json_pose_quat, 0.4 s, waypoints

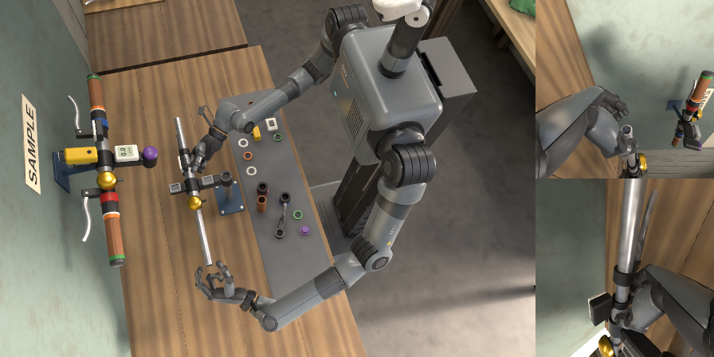R 583 -54 1016, 52 84 13, 46 -15 -87, 26, tips 14 24 124, 25 68 125, 6 66 125, -13 40 66. L 585 271 1018, 20 -86 46, -95 -5 31, 45, tips 17 -16 123, 26 -77 125, 6 -77 124, -13 -40 66. Base. Camera 521 539 2210, -13 -39 -91, -97 25 3
{"right": {"position": [0.583, -0.054, 1.016], "rotation": [0.651, -0.660, 0.019, -0.375], "gripper": 0.026, "thumb": [0.014, 0.024, 0.124], "index": [0.025, 0.068, 0.125], "middle": [0.006, 0.066, 0.125], "ring": [-0.013, 0.040, 0.066]}, "left": {"position": [0.585, 0.271, 1.018], "rotation": [0.645, 0.457, -0.244, 0.562], "gripper": 0.045, "thumb": [0.017, -0.016, 0.123], "index": [0.026, -0.077, 0.125], "middle": [0.006, -0.077, 0.124], "ring": [-0.013, -0.040, 0.066]}, "base": [0.000, 0.000, 0.000]}

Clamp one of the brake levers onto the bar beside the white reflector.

{"right": {"position": [0.584, -0.077, 1.015], "rotation": [0.650, -0.660, 0.020, -0.375], "gripper": 0.011, "thumb": [0.020, 0.037, 0.121], "index": [0.024, 0.060, 0.124], "ring": [-0.013, 0.040, 0.067]}, "left": {"position": [0.586, 0.273, 1.018], "rotation": [0.644, 0.458, -0.244, 0.562], "thumb": [0.017, -0.015, 0.123], "middle": [0.006, -0.078, 0.124], "ring": [-0.013, -0.040, 0.067]}, "base": [0.000, 0.000, -0.001]}
